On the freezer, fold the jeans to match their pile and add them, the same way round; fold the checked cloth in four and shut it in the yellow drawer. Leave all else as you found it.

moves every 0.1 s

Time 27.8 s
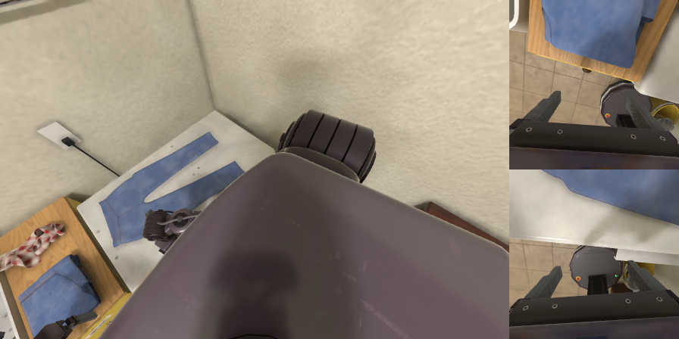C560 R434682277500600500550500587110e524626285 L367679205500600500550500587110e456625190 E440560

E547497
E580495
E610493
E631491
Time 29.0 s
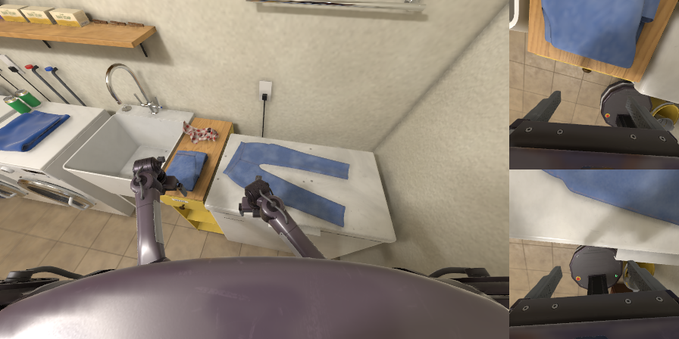C556 R504683313500600500600500500110e557627240 L408680335500600500600500500110e441626250 E500556

hold
hold
hold
R505499499500504500460 L504499501500496500460
R509499499500509500460 L508499504500492500460
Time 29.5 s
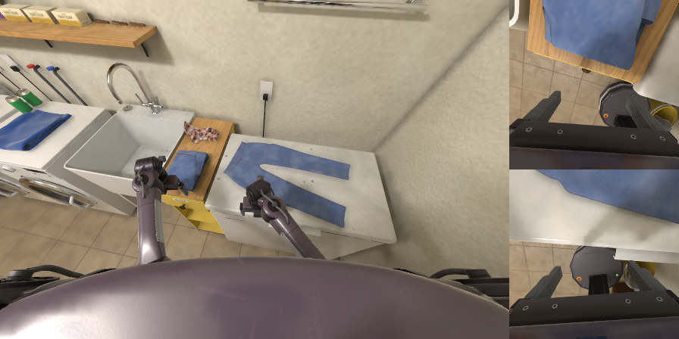C556 R506683313500600500600500496110e557627239 L410680336500600500600500504110e441626251 E500556

R513499500500514500460 L512499507500489500460
R515499500500517500500 L515499508500486500500
R516498500500518500460 L516499508500484500500
R516498500500519500460 L515500508500484500460
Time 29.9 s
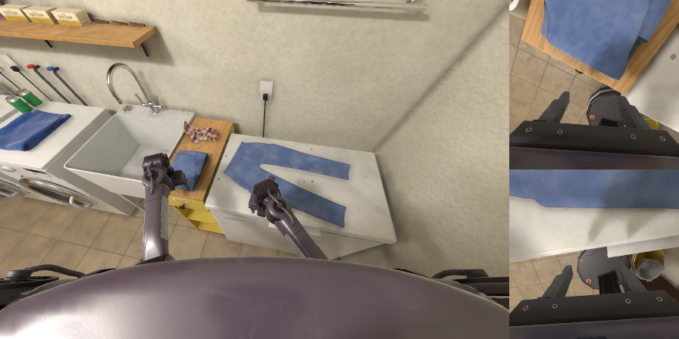C556 R512682314500600499596500470070e559627237 L415680340500600500597500526074e441625252 E500556

R516499500501519500471 L515499509500485501462
R517499500501518500500 L515499509500485501500
R517498500500518500500 L515499508501485500500
R516498500500518500500 L515499509501484500500
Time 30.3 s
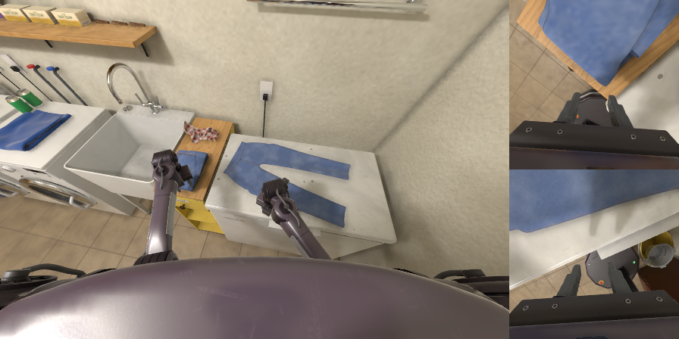C556 R519682314500600500583500445044e561627235 L422680344500600500588500548044e441625255 E500556

R516499499500518500500 L516500509500484500500
R516499500500518500500 L515500508500484500500
R516499500500518500500 L515499508500485500500
R516499500500518500500 L515499509500485500500
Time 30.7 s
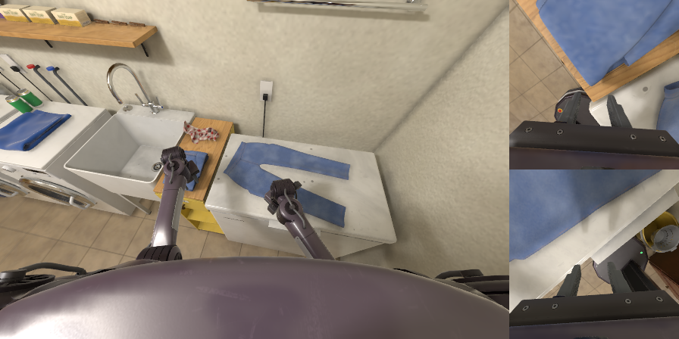C556 R525682314500600500565500424044e562627233 L428680349500600500574500568044e442624259 E500556

R516499500500518500500 L515499509500485500500
R516498500500518500500 L515499509500485500500
R516498500500519499500 L515500508501484500500
R516498500500518499500 L515499508501484500500
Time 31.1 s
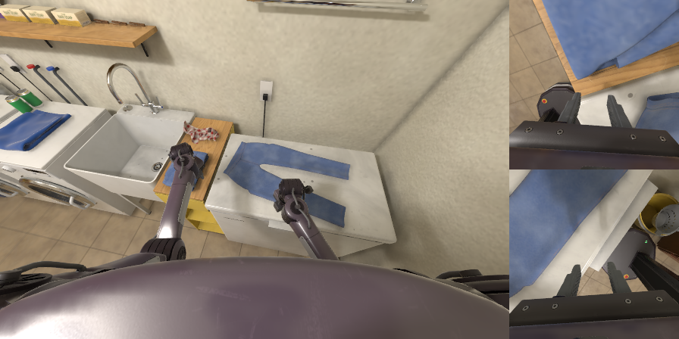C556 R532681315500600499541499409044e563627231 L434681353500600500555500583044e444622263 E500556

R516498500501518500500 L515499508500485500500
R516499500501519500500 L515499509500485500500
R516499500500518500500 L515500509500484500500
R516499499500518500500 L515499509500484500500
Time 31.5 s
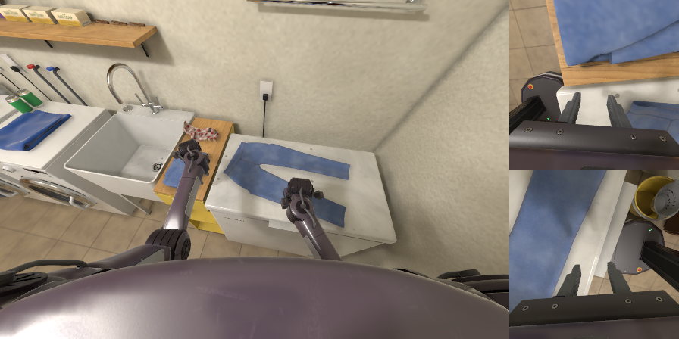C556 R539681315500600500514500401044e564627230 L441681357500600500534500594044e447620268 E500556

R515499499500518500500 L515499508500485500500
R515499500500517500500 L514499508501486500500
R512498500500514500500 L511499506501489500500
R508499499500510499500 L507499504500492500500
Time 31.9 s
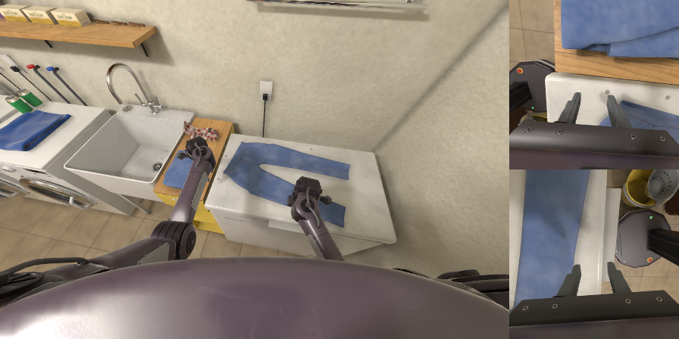C556 R545681315500600500490500401044e564626230 L446681361500600500515500599044e450618273 E500556

R504499499 L504499501500496500500
R501499499500501500500
L500500498500500500500
hold
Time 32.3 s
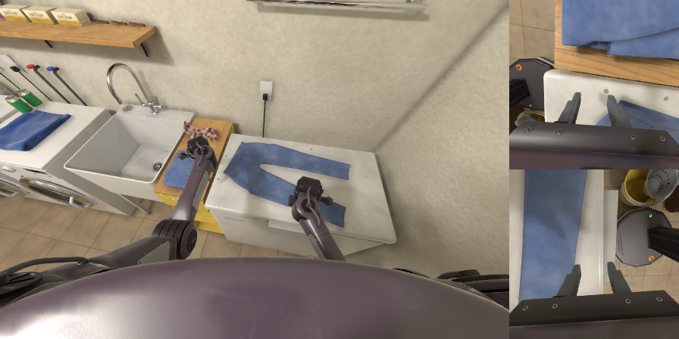C556 R546681315500600500487500401044e565626230 L447681361500600500512500599044e451617274 E500556

hold
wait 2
L500498498
hold
R500499498
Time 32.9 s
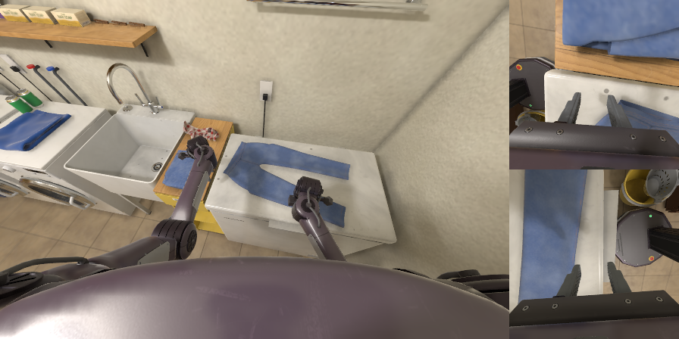C556 R546681315500600500488500401044e565626230 L447680361500600500513500599044e450617273 E500556

hold
hold
B503500496
B512502484
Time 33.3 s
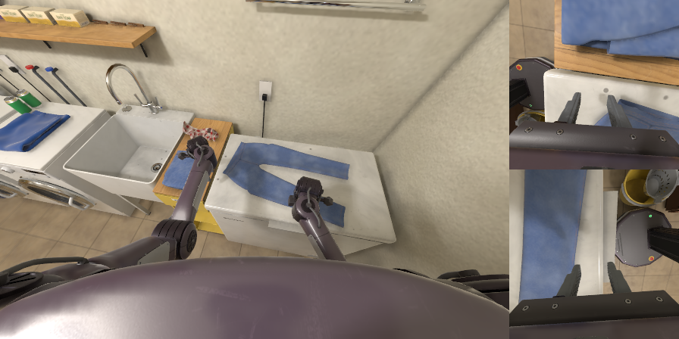C556 R546680316500600500488500401044e565626230 L447680361500600500513500599044e450617274 E500556

B523503468
B533504455
B539504448
B540504447
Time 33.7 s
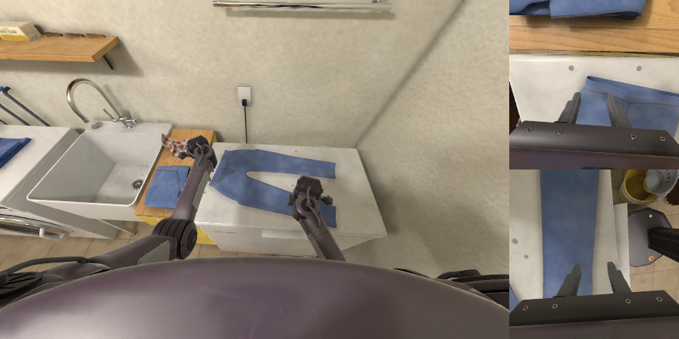C556 R546681316500600500488500401044e565626229 L447681361500600500513500599044e450617271 E500556

B536504452
B528503462
B516502477
hold
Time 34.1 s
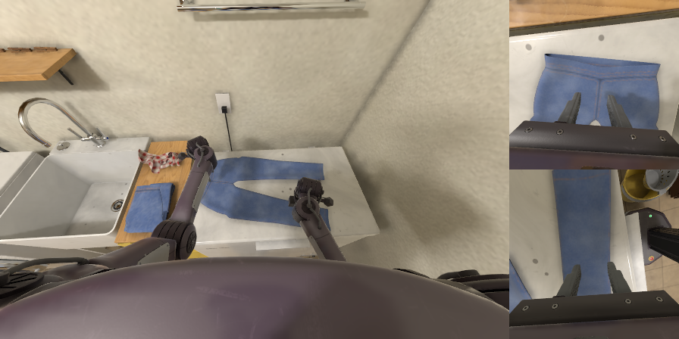C557 R545681313500600500488500401044e565626227 L447681359500600499513501599044e450618270 E500556

hold
hold
hold
R500501504
